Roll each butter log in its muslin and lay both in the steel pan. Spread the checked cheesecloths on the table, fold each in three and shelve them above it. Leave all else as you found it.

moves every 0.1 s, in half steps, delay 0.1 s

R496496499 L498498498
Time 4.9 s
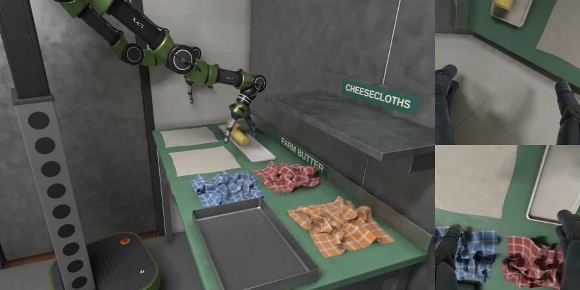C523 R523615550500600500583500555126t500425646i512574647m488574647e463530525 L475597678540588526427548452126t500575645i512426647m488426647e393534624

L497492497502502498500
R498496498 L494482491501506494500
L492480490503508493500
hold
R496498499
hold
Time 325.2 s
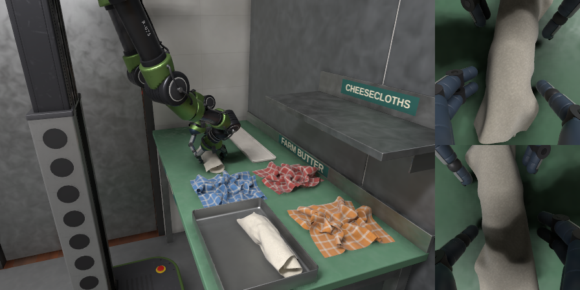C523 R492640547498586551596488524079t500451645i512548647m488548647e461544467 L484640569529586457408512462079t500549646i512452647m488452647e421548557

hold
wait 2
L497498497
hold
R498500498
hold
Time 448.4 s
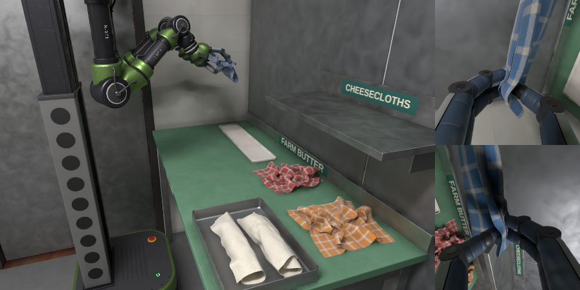C523 R509537555591529530527404510000t500487642i512502645m488504646e411551491 L492537608591529529473596491000t500505645i512491647m488492646e374551600

B504474500
B505465500
B505458500
B507451500
B508445500
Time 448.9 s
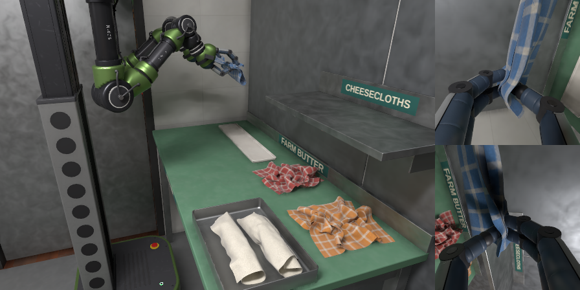C523 R517537540591529530528404509000t500487642i512502645m488504646e417551477 L499537592591529529472596491000t500505645i512491647m488492646e380551587

B508440500
B508437500
B509434500
Lm500516493 B510432500
B510431500
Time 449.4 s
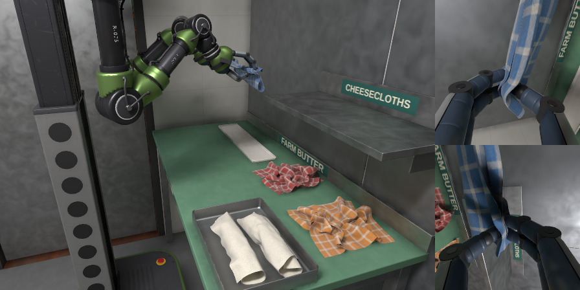C523 R531537510591529530527404510000t500487642i512502645m488504646e431551449 L513537563591529529472596491000t500505645i512491647m488492646e394551558

B509432500
B509434500
B509437500
R494498501500500500500 B508441500
B507446500
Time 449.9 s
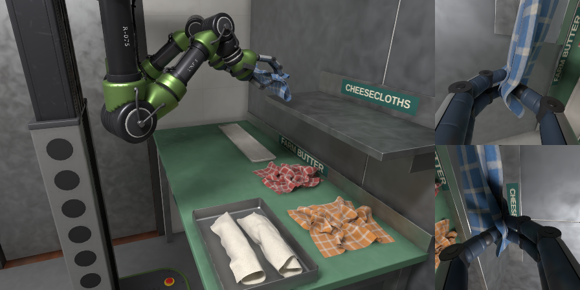C523 R546537478591529530528404509000t500487642i512502645m488504646e446551417 L529537530591529530472596491000t500505645i512491647m488492646e409551526

Rm500486493 B507453500
B506460500
B504467500
R495498507 B503475500
B502485500
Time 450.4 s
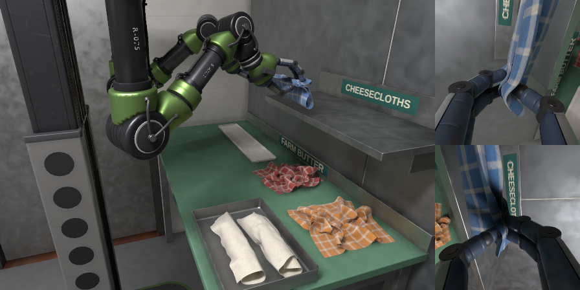C523 R556538458591529530528404509000t500487642i512502645m488504646e456551395 L539537510591529530472596491000t500505645i512491647m488492646e419551504

B501493500
hold
hold
hold
hold
